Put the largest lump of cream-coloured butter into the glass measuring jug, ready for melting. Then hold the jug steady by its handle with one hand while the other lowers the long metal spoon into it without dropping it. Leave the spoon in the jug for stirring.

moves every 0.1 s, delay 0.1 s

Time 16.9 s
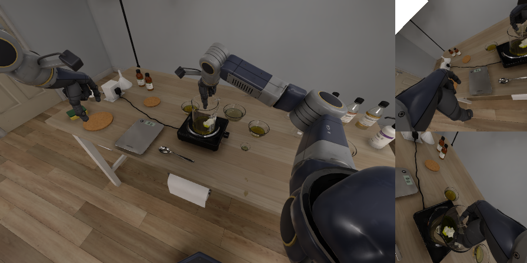C547 R508600391503600492486508599019t515524624i515571625m506543574r490541566l478539559e578567332 L426576346501600501502501400045t515495623i515414621m506456574r490460566l479461560e388564263

R524476507509500508500 L538538504500506501500i501510490
R531485510511500510500 L539537505500507501500t500489491i501510496e511517512
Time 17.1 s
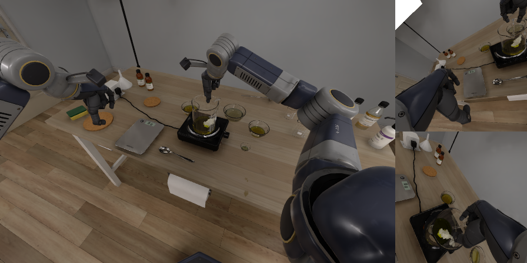C547 R512593393499600498486502599020t515523624i515572625m506543574r490541566l478539559e582564331 L435584348501600501498501400032t517487612i516422610m506456574r490460566l479461560e390569266

R534494511513500511500e533522475 L539537505500507500500t500490497e511517511
R534501511514500512500e531528471 L537537505501506500500t501490499i501505500e514520512
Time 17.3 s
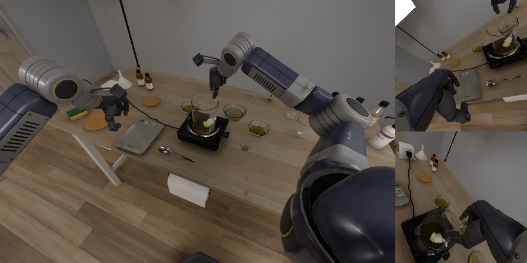C547 R519590396491599507486492599021t514522624i515572625m506543574r490541566l478539559e588566327 L443592349500600500492500400024t516481607i517428608m506456574r490460566l479461560e392572268

R530508511514500512500e525535470 L537538505501506500500t500498499i500503500e516518513
R524515511513500512500 L537538505500507500500i500502500
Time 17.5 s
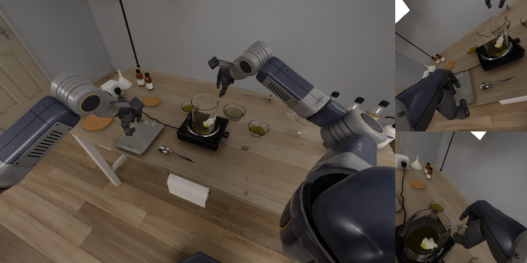C547 R526591399481597517487480597021t514522624i515572625m506543574r490541566l478539559e596573320 L451601351500600501488501401016t517475607i517431608m506456574r490460566l479461560e394576271

R514521511512499511500 L536538505500507500500t500501500
R506523509511499509500 L536538505500507500500t500501500i500501500
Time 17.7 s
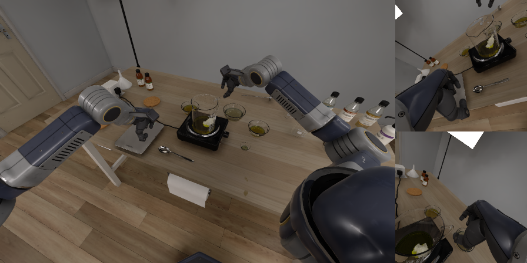C547 R530595403472592526489470595021t514522624i515572625m506543574r490541566l478539559e600581314 L460610353500600500482500402017t516477606i517432608m506456574r490460566l479461560e398580274

R500518506508500506500 L536538504500507500500t501498499i501504499m500500499r500500499l500500499
R496512504504501503500 L536537504501506500500t500499500i500501500m499500500e521514511
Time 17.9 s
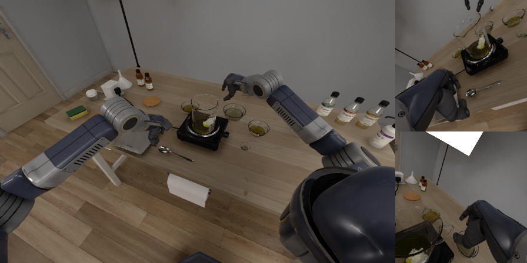C547 R531600405466588533491462592021t514522624i515572625m506543574r490541566l478539559e600590309 L468618354500600500477500403017t517477606i517433608m506456574r490460566l479461560e403584277

R497506501502501501500 L537537504501506500500t500496499i500503499m500500499r500500498l500500499e523512511
L536537505500506500500t500498501i499498501m500500501r500500501l500500501e525514510
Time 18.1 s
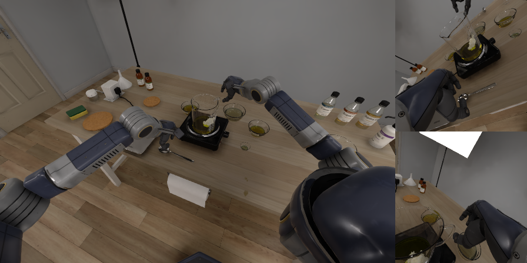C547 R530602406465587535492460591021t514522624i515572625m506543574r490541566l478539559e599594308 L476627355500600500472500404015t517475606i518434607m506456574r490460566l479461559e407587279

R499499498 L531539504500506500500r500500501l500500501e524515507
L525541503501505499500m500500501e520516504
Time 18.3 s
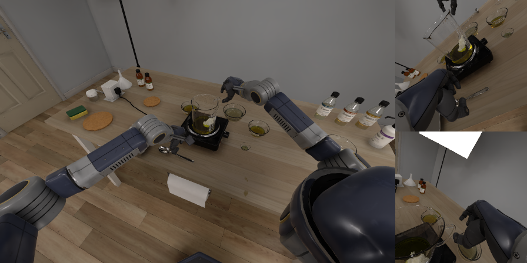C547 R530603406465587536492460591021t514522624i515572625m506543574r490541566l478539559e599595307 L484636357500600500467500405013t517473606i517434608m506457574r490460566l479461560e413590282

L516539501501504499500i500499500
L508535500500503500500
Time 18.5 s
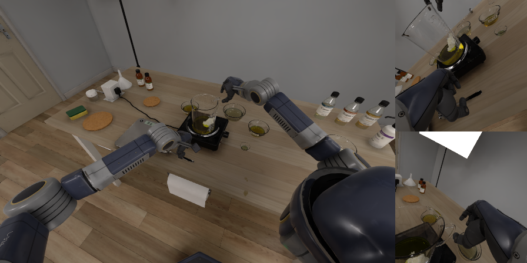C547 R530603406465587535492460591021t514522624i515572625m506543574r490541566l478539559e599594307 L489645358500600500464500407013t517473607i517433608m506457574r490460566l479461560e418593283

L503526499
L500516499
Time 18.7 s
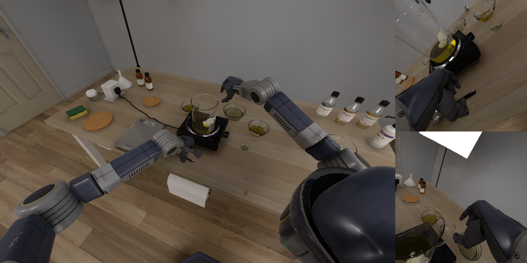C547 R530602406465587535492460591021t514522624i515572625m506543574r490541566l478539559e599594307 L491652358500600499462499408014t517473607i517432608m506457574r490460566l479461560e420597282

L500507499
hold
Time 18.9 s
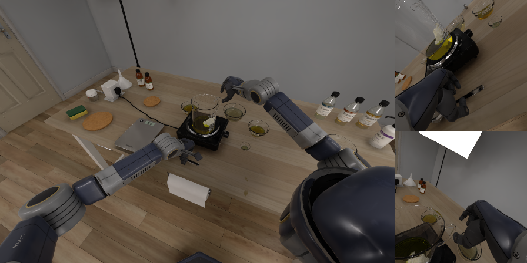C547 R530602406465587535492460591021t514522624i515572625m506543574r490541566l478539559e599594308 L491655358500600500462500408014t517473607i517432608m506457574r490460566l479461560e421599282

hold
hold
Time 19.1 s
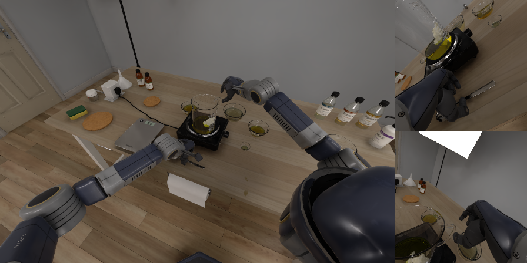C547 R530602406465587535492460591021t514522624i515572625m506543574r490541566l478539559e599594308 L491656358500600500462500408014t517473607i517432608m506457574r490460566l479461560e422599282

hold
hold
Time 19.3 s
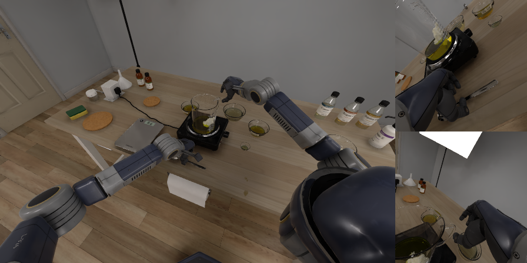C547 R530602406465587535492460591021t514522624i515572625m506543574r490541566l478539559e599594308 L491655358500600500462500407014t517473607i517432608m506457574r490460566l479461560e422599282

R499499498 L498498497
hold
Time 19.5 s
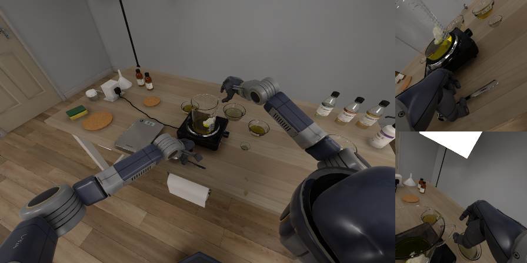C547 R530602406465587535492460591021t514522624i515572625m506543574r490541566l478539559e599594308 L491655358500600500462500407014t517473607i517432608m506457574r490460566l479461560e422599282

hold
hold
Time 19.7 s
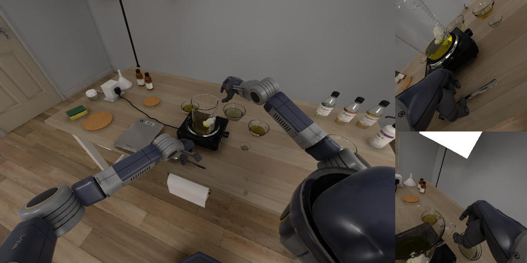C547 R530602406465587535492460591021t514522624i515572625m506543574r490541566l478539559e599594308 L491655358500600500462500407014t517473607i517432608m506457574r490460566l479461560e421599281

L503498497
L508497494
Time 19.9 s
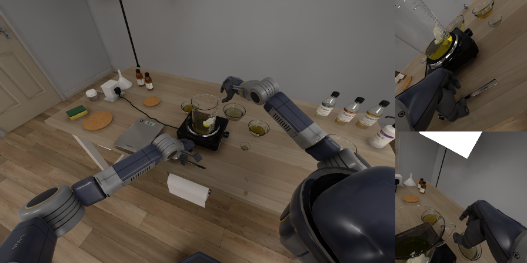C547 R530602406465587535492460591021t514522624i515572625m506543574r490541566l478539559e599594308 L491655358500600500462500407014t517473607i517432608m506457574r490460566l479461560e421599281

L515496488
L522497484e508500503
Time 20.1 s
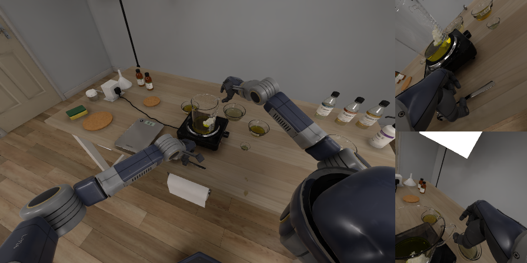C547 R530602406465587535492460591021t514522624i515572625m506543574r490541566l478539559e599594307 L493655356500600500462500407014t517473607i517432608m506457574r490460566l479461560e422599282

L524499483e510500504
L521501484e510502503
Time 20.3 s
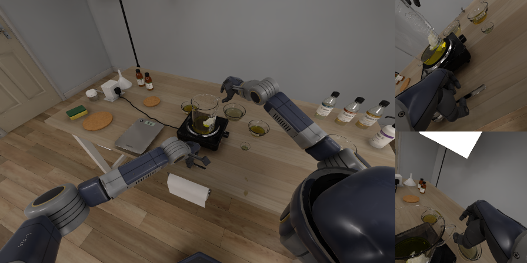C547 R530602406465587535492460591021t514522624i515572625m506543574r490541566l478539559e599595307 L499654353500600500462500407014t517473607i517432608m506457574r490460566l479461560e423600282

L515503488e508503501
L508503493
